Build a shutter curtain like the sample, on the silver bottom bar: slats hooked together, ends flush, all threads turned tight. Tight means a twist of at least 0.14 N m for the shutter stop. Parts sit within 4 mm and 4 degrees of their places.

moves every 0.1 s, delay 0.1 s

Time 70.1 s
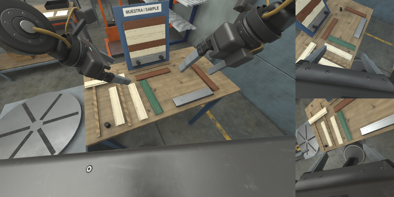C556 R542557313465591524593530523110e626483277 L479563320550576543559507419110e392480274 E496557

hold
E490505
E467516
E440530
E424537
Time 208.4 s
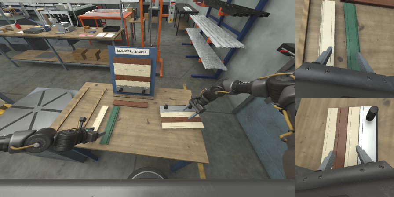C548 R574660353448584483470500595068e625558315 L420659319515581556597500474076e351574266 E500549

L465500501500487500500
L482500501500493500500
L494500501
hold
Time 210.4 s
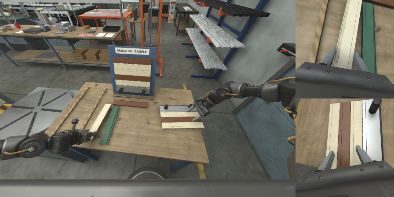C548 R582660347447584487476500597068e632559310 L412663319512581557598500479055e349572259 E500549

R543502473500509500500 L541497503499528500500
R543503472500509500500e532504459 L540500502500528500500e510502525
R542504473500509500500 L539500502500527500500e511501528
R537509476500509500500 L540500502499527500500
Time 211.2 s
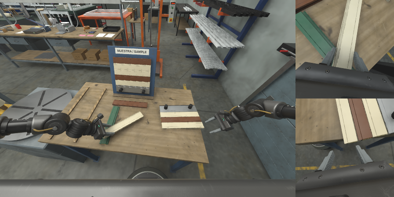C548 R609667330445584499497500600068e652562285 L444662321547583530553501415055e357574281 E500549

R490505500 L537500501499527500500
L536500500500527501500
R498500499 L534502500500525501500e531498536
L526507501500518500500e527501528
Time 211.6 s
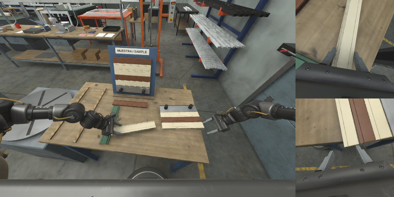C548 R606669330445584498497500600068e651564286 L458662322554583512521500402055e368575295 E500549

L516514500500510500500
L510517500500504500500
L507515499
L504509499
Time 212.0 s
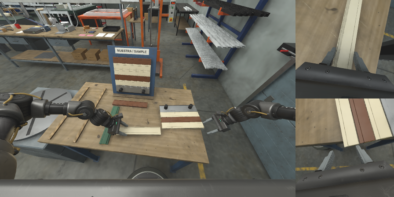C548 R606669330445584498497500600068e651564286 L467667322555583501503500400055e377577304 E500549

hold
hold
hold
L500500500
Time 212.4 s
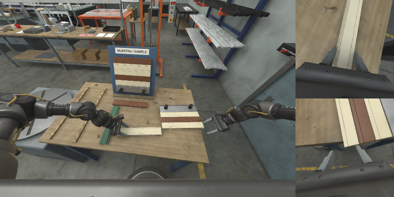C548 R606669330445584498497500600068e651564286 L468669322555583502503500400055e378579305 E500549

L502500500
L505500500
L506500500
L506500500
L506500500
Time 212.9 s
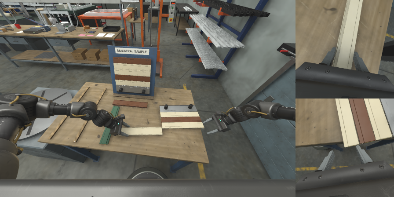C548 R606669330445584498497500600068e651564286 L469669322555584502503500400055e380579306 E500549

L506500499
L505500499
L504500499
hold
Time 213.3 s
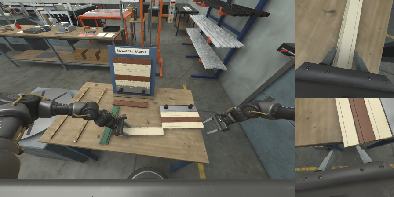C548 R606669330445584498497500600068e651564286 L472669322555584502503500400055e381580307 E500549

hold
hold
L509500500
L520500501
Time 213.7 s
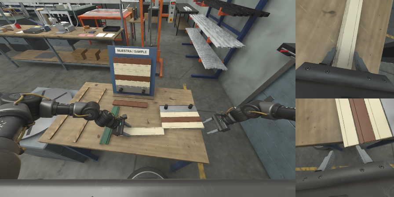C548 R606669330445584498497500600068e651564286 L472669322555584502503500400055e381580307 E500549

L532500501
L540500501
L544500500
L544500500500500499500
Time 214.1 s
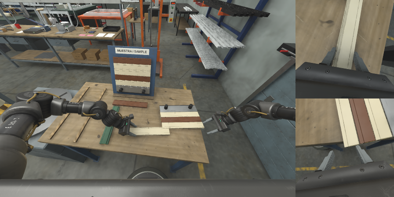C548 R606669330445584498497500600068e651564286 L484669323555584502503500400055e391583313 E500549

L544500501e539506516
L544500501
L544500500
L543500500
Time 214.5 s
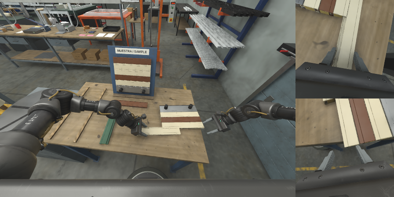C548 R606669330445584498497500600068e651564286 L503669323555583501503500400055e407586320 E500549

L539499500
L534499500
L528499501
L522500500500500500513
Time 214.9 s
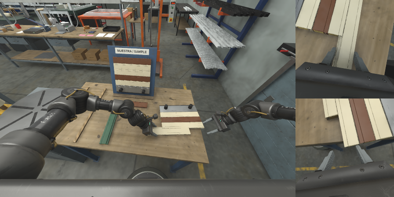C548 R606669330445584498497500600068e651564286 L519669323555583501503500400055e422588323 E500549

L513500500
hold
hold
L497499500
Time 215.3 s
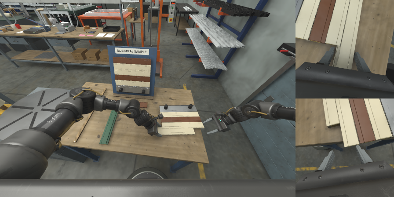C548 R606669330445584498497500600068e651564286 L525669324555584501503500400068e428589324 E500549

L489499500501500499500
R500500500 L480499500
L468500499500500498500
L461500499
